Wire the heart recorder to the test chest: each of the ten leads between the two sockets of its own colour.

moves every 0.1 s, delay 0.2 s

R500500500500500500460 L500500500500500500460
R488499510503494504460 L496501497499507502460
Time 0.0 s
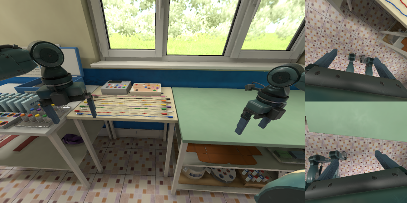C531 R595583329500600499596500527110e628530263 L431569329500600500596500527110e387525269 E484532

R469498524509484510460 L489504492498518506460
R455495532511476512460 L483505490497525508460
R452492530510473510460 L482505489497526508460
R453493523508472505460 L483505489496526507460
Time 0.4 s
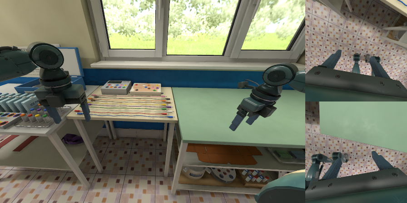C531 R584582338488599508588507546083e628537269 L427571327493600498600507505078e386526268 E484532

R456495516505470499460 L484505488495526507460
R463497509501470494460 L484505489494526506460e495496492
R468500504499471490461e470522545 L483504489494526506500e496490491
R472502500498472486500e472504539 L483503489493526506500e496490490
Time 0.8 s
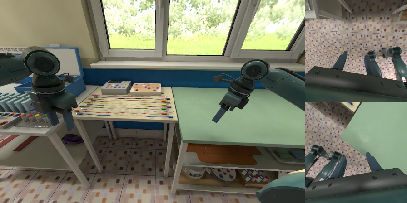C531 R565580345483598508561504580050e620556289 L420573322482598496593516467042e384526265 E484532

R475501499497473483500e473493535 L483504489492526506500e496496492
R476501500497474482500e474482532 L483505489491526506500e497495493
R477500501498475481500e476470528 L483505488490525506500e498490492
R479497502499476480500e475462525 L484504487489524507500e500487493
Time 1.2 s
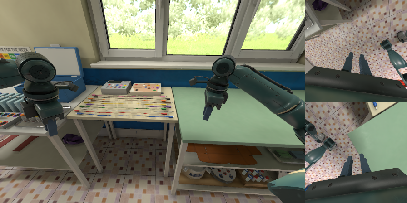C531 R554580345505600501524498597020e608554304 L413574317472596494572517433020e382523261 E484532

R479495503499476480500e471460523 L483504487487524507500e500488493
R480494504499477479500e467459521 L483503487486524506500e502487494
R481492505501478478500e463458518 L483502487485523506500e502488495
R487492505501484483500e471468511 L488501490489517505500e501493497
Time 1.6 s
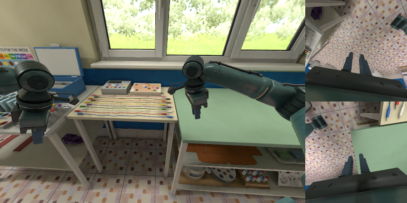C531 R545579347533594506487498599020e595538315 L406576311460591489542508409020e382518258 E484532

R495496502501493492500 L495501495495508502500
R500500500
hold
hold
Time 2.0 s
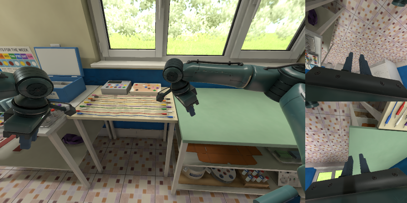C531 R542576348546588513473500596020e588529318 L402577309454588487527500404020e382516257 E484532

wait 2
B505502498
B513505494
B522509490
B530512487
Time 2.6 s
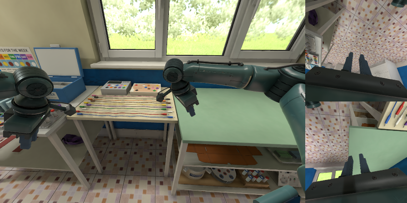C531 R542576348546588513473499596020e588530318 L403576309454588487527500404020e382516258 E484532

B538516484
B544518481
B550520478
B555522476
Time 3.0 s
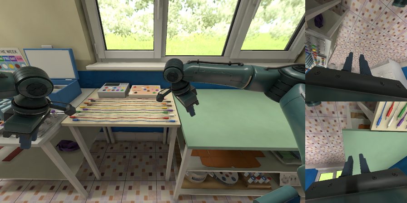C531 R542576348546588513473499596020e588530318 L403576309454588487527500404020e382516257 E484532

B560524474
B563525473
B565525472
B566526472
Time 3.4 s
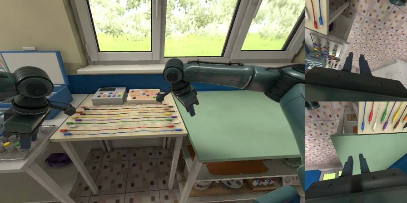C531 R542576348546588513473500596020e588530318 L403577309454588487527500404020e382516257 E484532

B565526472
B563525473
B562524473
B557522475
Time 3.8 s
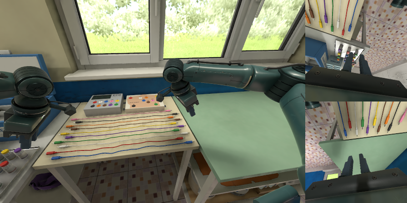C531 R542576348546588513473499596020e588530318 L403576309454588487527500404020e382516257 E484532

B552521477
B546518480
B540516483
B533513486
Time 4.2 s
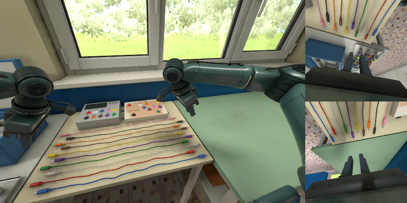C531 R542576348546588513473500596020e588530318 L403577309454588487527500404020e382516257 E484532

B524510489
B516507493
B508504496
hold
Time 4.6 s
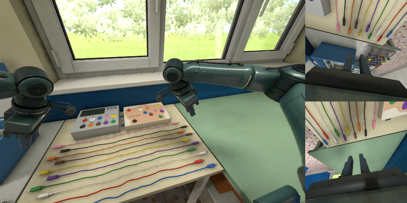C531 R542577348546588513473500596020e588530318 L403577309454588487527500404020e382516257 E484532

hold
hold
hold
hold
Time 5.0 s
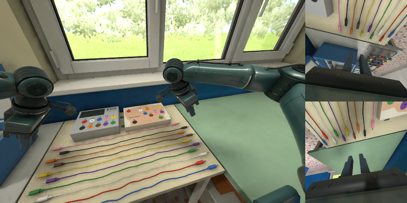C531 R542576348546588513473500596020e588530318 L403577309454588487527500404020e382516257 E484532

E511511
E532534
E554558
E562567
E549553
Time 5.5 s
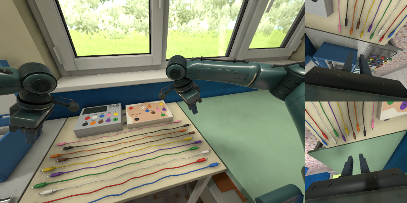C535 R550575345547588510480500598020e594528312 L408575316453588490520500402020e384515266 E488536

hold
hold
hold
hold
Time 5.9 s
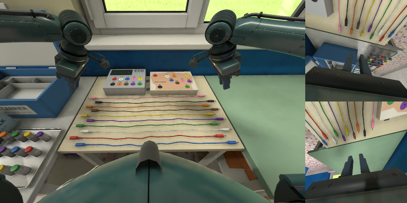C548 R571571335548588501499500600020e608524294 L427571334452588500501500400020e393511289 E500548

hold
hold
R507508514500500494500e491493506 L504507515500500501500
R514518527500500488500e482489512 L508517530500501501500
R516534533499500483500e472489519 L510534538500501502500
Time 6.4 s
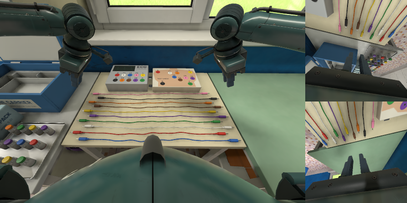C548 R573572337550586500500500600020e607523294 L428572337452588500500500400020e395511292 E500549

R514546528500500482500e467502524 L509547534500501502500
R509553518500500482500e468517525 L506556523500502503500
R504553508500500485500e473526521 L502556510
R500539502 L500541503501501501500
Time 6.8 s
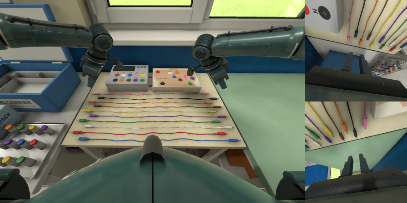C548 R579590347570571499501501600020e595524303 L432590350449586500498499400020e406519302 E500549

R499523500501499497500 L500524500
R500510500 L501510500
R500505500500500500500 L500505500
hold
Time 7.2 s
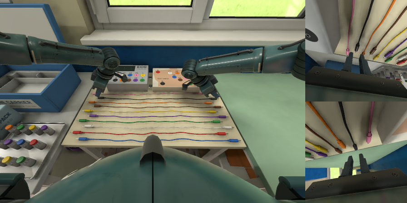C548 R579601348576565500500500600020e590530307 L432602350448586501497500400020e407525305 E500549

hold
hold
R500506501 L500505501500499500500
R500511502500501500500 L499512501500498500500
R500509501 L499516501
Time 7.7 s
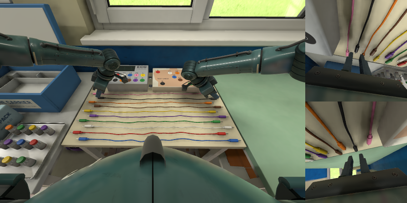C548 R579602348576565500500500600020e589531307 L432603351448586501497500400020e407526305 E500549

L500514500500500501495
L501507494500500508500
R500501500 L501502488500500516500
R500507500 L501499490500500520500
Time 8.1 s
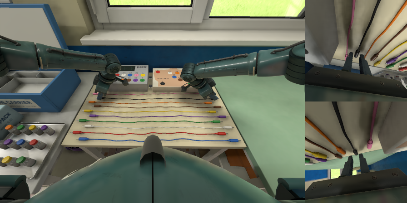C548 R579605348576565499501500600020e589533308 L431609351447585500499500400015e410529307 E500549

R500511499500500499495 L501498496500500520500e532503512
R499508495500500492500 L501499500500499520500e534506511
R498503491500500485500 L502499500500500520500
R498501492500500485500 L501501500500500517500
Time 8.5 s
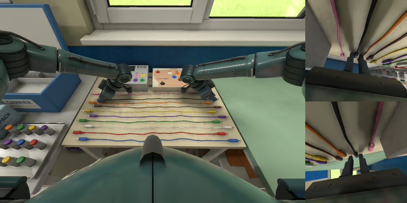C548 R579608348577564499501500600015e587535309 L432608347425566500499500400015e423531312 E500549

R499502497500500488500 L501501500500500513500
L501501500500500508500
hold
R500504499500500500500
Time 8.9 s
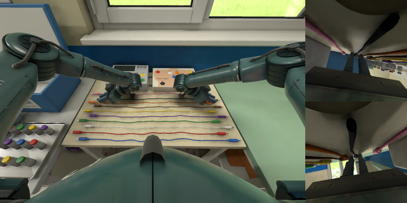C548 R578607346588547499501500600015e580538311 L433608347412548501499500400015e432535314 E500549

R499504499500500500486 L500502500500500499485
hold
hold
hold
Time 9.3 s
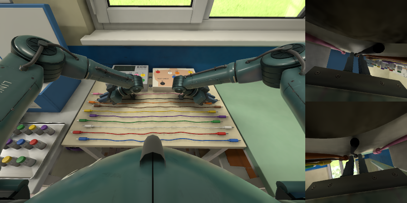C548 R578607346589546499501500600014e580538312 L433608347411546501499500400012e432536314 E500549

hold
hold
hold
hold
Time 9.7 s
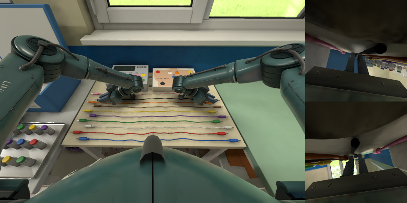C548 R578607346589546499501500600012e580538312 L433608347411546501499500400011e432536314 E500549

hold
hold
R496489502503503507500 L501488503504496492500
R492473504506506513500 L501474505508492485500
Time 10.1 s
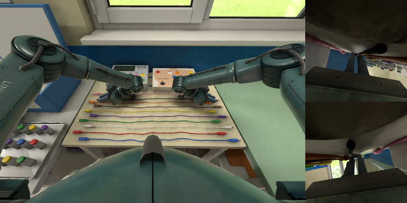C548 R578607346589546499501500600011e580538312 L433608347411546501499500400011e432536314 E500549

R489456506510510517500e518464490 L501465505512489481500
R487449506512512520500e516455487 L501464504513487479500
R481448509513513522500e514460486 L501463504513486478500
R475454510513513523500e509466487 L501464504513486478500
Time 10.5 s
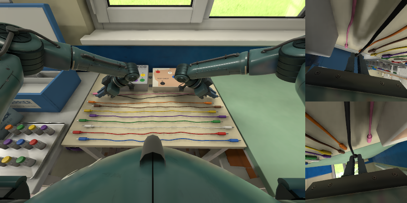C548 R574594347578562497512490599011e586525307 L433597349423564498513512402011e420525310 E500549

R467468513513513523500e502477492 L502465506514487478500
R459482516513513523500e497490498 L503466508514487479500
R455492517513513523500e497500501 L507471511513486479500
R455497517514512523500e498503502 L512477514513487478500
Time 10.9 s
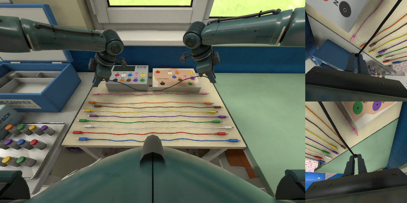C548 R563578352553585498536480591011e588515304 L434582351448586500538523410011e406517302 E500549

R456499517514512523500e501506502 L515483518513487478500
R457499516513513522500e503511502 L516490520513487479500
R456500516514513523500e504512502 L517495521514486478500
R457501515514513523500e504510501 L517499520514487478500
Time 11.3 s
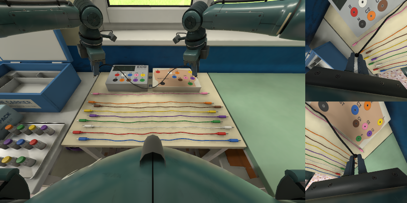C548 R543576360522597509560479578011e588518305 L439573358477597510562522425011e399516297 E500549

R457501514514512523500e504509501 L517502518513487478500
R457505514514512523500 L516507518513487478500
R464518512513512521500 L513515515514487479500
R472528509511511519500 L509521511513488480500e481518487
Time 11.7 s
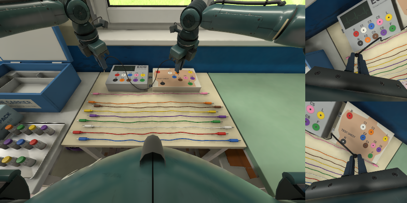C548 R525576366493596528579488561011e589522306 L446573366505596527582512443011e393522294 E500549

R484526504507506512500 L506521507508492487500
R493518501503502505500 L503518504
R498510501 L502512501
R500506500 L501505500
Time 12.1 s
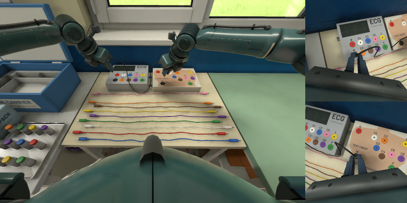C548 R514585369477588542587500549011e591529306 L450580370521588543590500457011e388527291 E500549

L500502500
hold
R500500500
hold
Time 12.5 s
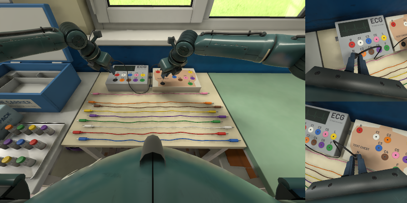C548 R514588369476588542587500549011e591530307 L450583371521588543590500457011e388528291 E500549

hold
R499506498 L499506498
R498512497 L499512497
R499512497 L499512498
R500508499 L500508500
R500505500 L500505500
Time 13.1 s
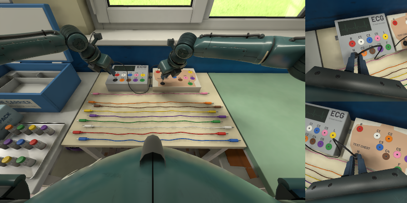C548 R514591368477588542587500549011e590532307 L450586370521588543590500457011e387529291 E500549

R500505500e498499501 L500505500
R500506500 L500507500
R500507500 L500509500
R500506500
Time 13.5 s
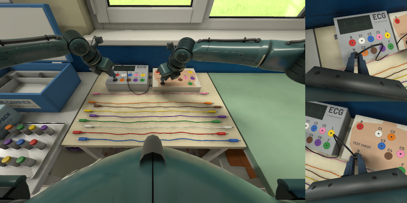C548 R514593368477588542587500549011e590532307 L450589370521588543590500457011e388531291 E500549

R500505500 L500505500
hold
hold
R500509500498500499500 L500509500
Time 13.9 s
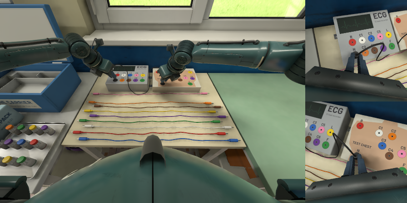C548 R514594368476587543587500549011e590533307 L450589370521587544590500457011e387531292 E500549

R500514500497500499500 L500515500498500501500
R500517500 L500519500
R501521499 L499522499
R501521499 L499522499
R501516499
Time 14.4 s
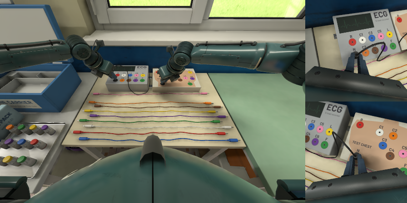C548 R514597369477588542587500549011e590535308 L450591371521587545590501457011e387532292 E500549

R501510499 L499511499
R500505499 L499506499
R500501499 L499502499
R500499500 L499500499
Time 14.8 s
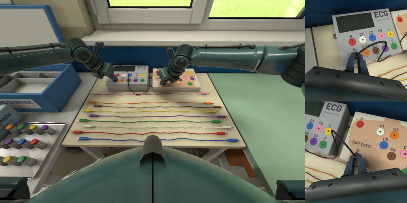C548 R514597369476587542587500549011e590535308 L450592371521587544590500457011e387533292 E500549

hold
R500498500
hold
hold
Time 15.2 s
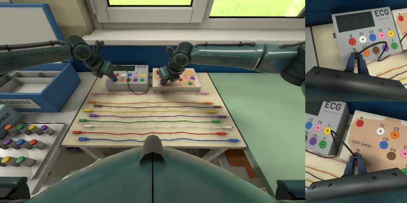C548 R514597368477589540587500549011e589534307 L450592370521588543590500457011e388532292 E500549

R500499500500500500510 L499500500500500500510
hold
L500499500
hold
hold
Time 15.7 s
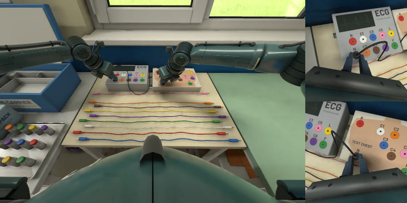C548 R514597368477589540587500549021e589534308 L449592370521588543590500457021e388532292 E500549

hold
R504486493499499498500 L497487493499501502500e498489496
R508472487497498496500e506480495 L494474486497503505500
R511462482494494490500e500472496 L491468481493507511500
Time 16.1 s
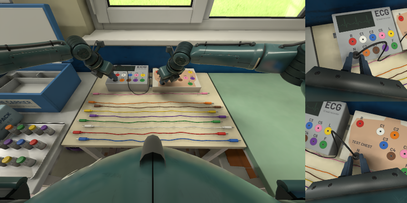C548 R514596368477589540587500549021e590533307 L449592370520588542590500457021e387531291 E500549

R514463480490490483500e491470499 L489473479489511517500
R519468476487488480500 L487479476487513520500
R524475471487488479500 L485485472487513520500
R529488469487488479500 L484495470487513521500
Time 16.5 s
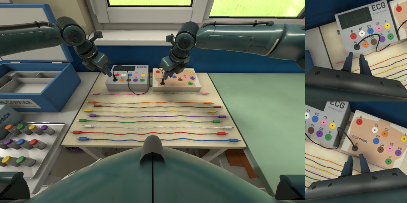C548 R519581360490595529581491559021e589521306 L445579361508595530583511445021e389522291 E500549

R532499469487487478500 L484502469487513521500
R534507471487488478500 L485507470487513521500
R534510471487488478500e497494499 L484510470487513521500
R533512471487488479500 L485511471487512521500
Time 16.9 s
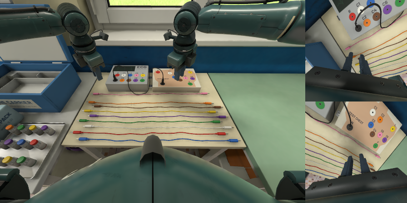C548 R532577347517598511564480575021e588517305 L439578349482598513566521428021e392518292 E500549

R533512471487488479500 L486512471487512521500
R533512472488488479500e494491499 L486513472487513521500e513496509
R531513472488488479500e491489500 L486515473487513520500
R530515472488488479500e491498503 L487517474488512520500
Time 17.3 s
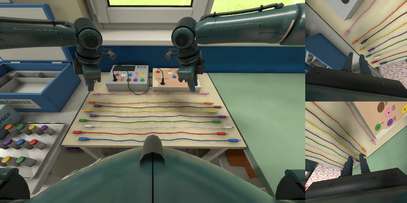C548 R546581335545589499542479588021e587514304 L432582336454589501543523413021e397516295 E500549

R529520474487488479500e490507507 L489519475487512521500
R527524475487488479500 L490521477487513521500
R525526477488488479500 L491523479487513520500
R521527479489489481500 L492525481488512519500e527515518
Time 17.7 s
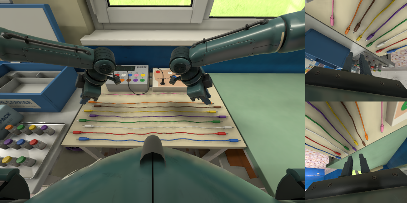C548 R559589324571570496520486597021e583516306 L427590325429571497519515403021e404519302 E500549

R517526482490490483500 L493524484489511518500e533510518
R512518488494494489500 L495517489493507512500e524506512
R507511493 L496512493497503505500e512507506
R503505496 L498507496
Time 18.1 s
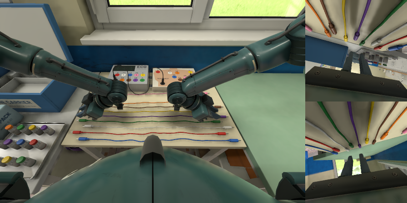C548 R568600315588548499502499600021e576524311 L424600317413549501499501400021e416524308 E500549

hold
R501501500499500500500 L500501499
L500500500500500500500
R500500500 L500500500
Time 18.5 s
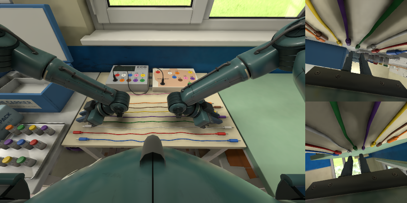C548 R569602314588547499501500600021e577525311 L423602316412547502498500400021e416525309 E500549

hold
R500501500 L500501500
R500507501 L500506501
R501513502 L501512502500499500500
R500515502 L501515502
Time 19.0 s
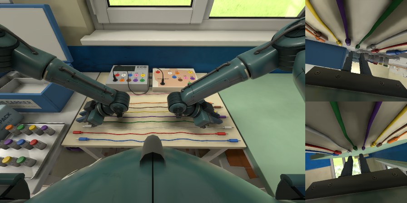C548 R569602314588547499501500600021e576526311 L423603316412547502498500400021e417526309 E500549

R500514501 L500515501
R500509500 L499509500
hold
hold
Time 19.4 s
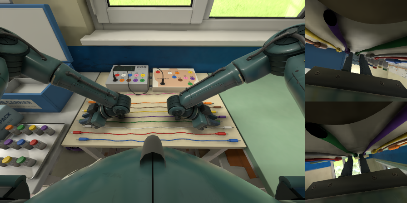C548 R569608314588547499501500600021e575530312 L423608317412547501499500400021e418530310 E500549

R500502500500500501479 L500502500500500500479
hold
L500502500500500499500
hold
